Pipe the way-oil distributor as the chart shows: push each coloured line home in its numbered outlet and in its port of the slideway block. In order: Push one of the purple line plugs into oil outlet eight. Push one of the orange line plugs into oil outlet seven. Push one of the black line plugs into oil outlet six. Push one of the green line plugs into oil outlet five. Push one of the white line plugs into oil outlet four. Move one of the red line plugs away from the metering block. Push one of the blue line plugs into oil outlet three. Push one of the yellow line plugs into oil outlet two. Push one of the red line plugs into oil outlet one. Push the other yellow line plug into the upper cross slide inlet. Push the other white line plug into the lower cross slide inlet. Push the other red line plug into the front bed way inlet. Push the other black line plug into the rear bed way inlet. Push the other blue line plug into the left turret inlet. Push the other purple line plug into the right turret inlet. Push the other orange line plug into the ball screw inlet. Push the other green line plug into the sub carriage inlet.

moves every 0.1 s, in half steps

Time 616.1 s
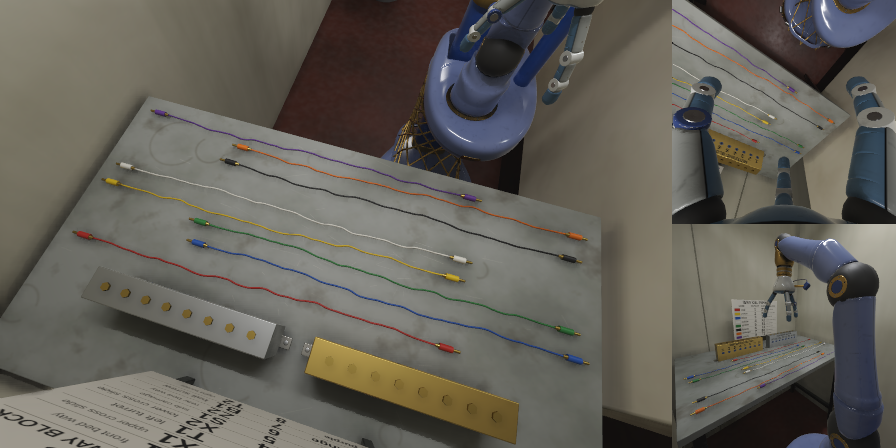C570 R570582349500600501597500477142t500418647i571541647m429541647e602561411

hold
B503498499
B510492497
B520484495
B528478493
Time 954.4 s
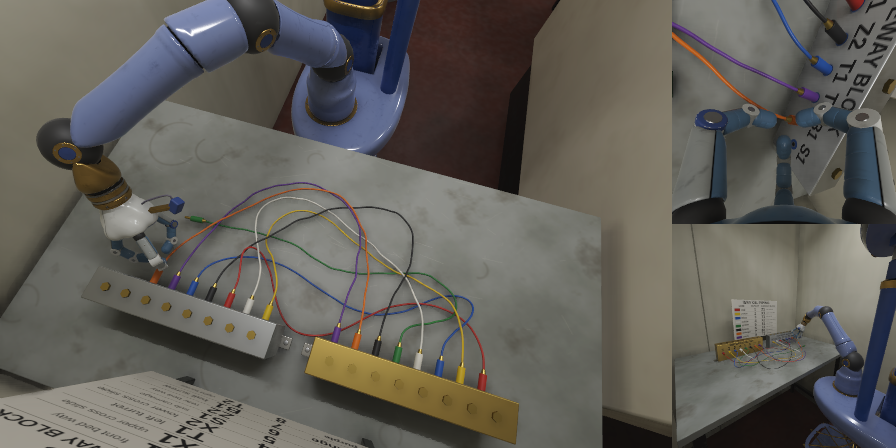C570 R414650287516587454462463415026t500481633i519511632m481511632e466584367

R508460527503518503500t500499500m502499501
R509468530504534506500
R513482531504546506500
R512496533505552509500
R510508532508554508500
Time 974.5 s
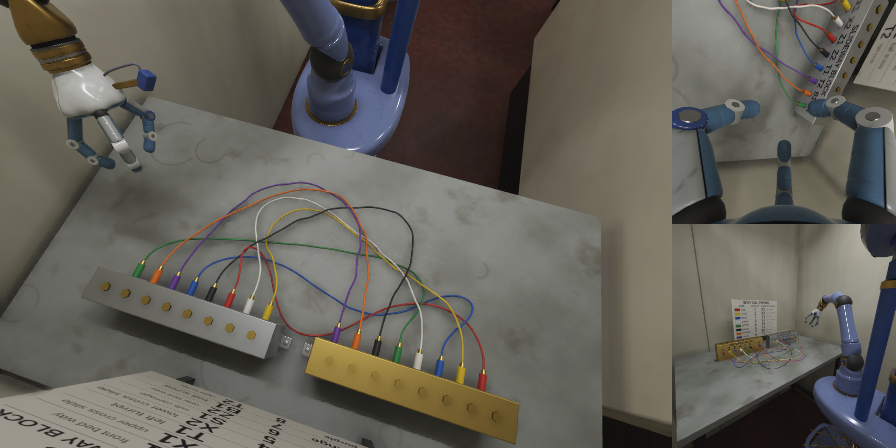C570 R413615321516588455462463415059t500463639i533519639m468519639e472568392

hold
hold
hold
hold
hold
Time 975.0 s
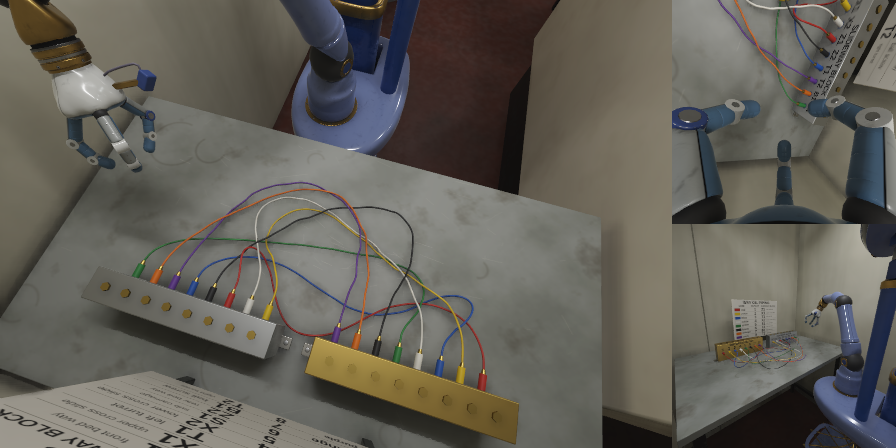C570 R413615321516588455462463415059t500463639i533519639m468519639e472568392

done
